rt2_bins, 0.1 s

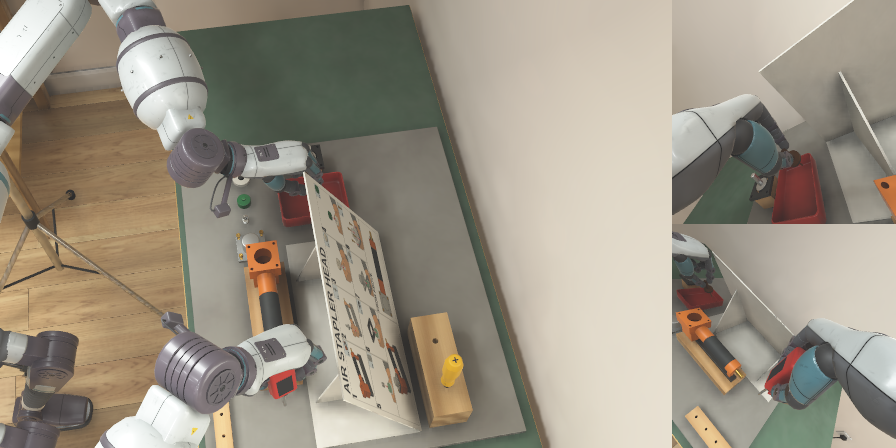R 732 -127 271, 0 1 -100, 84 54 1, 35, tips 23 29 153, 31 84 155, 6 84 154. L 749 299 149, 39 15 -91, -84 -35 -42, 0, tips 22 -44 153, 24 -72 155, 9 -55 81. Base. Camera 816 -545 1465, -1 50 -87, 100 4 2

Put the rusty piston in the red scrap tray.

0 128 128 128 128 128 128 210 128 128 128 128 128 128 128 128 128 128 128 122 127 129 129 255 128 128 128 128 128 128 128 128 128 128 128 128
